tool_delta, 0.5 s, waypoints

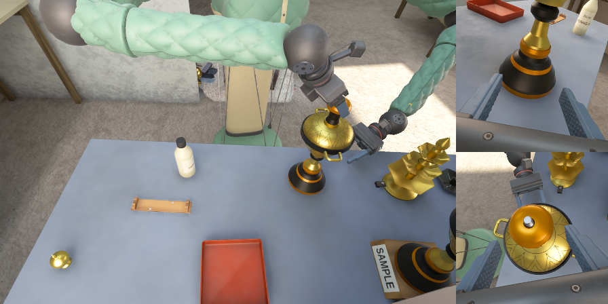R 264 414 493, 57 79 23, 37 0 -93, 81. L 409 699 557, -86 31 -40, -42 0 91, 73. Base. Camera 792, 0 78 62, 100 0 0

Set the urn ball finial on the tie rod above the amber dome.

R432499448501489491486 L502500499 B500500500
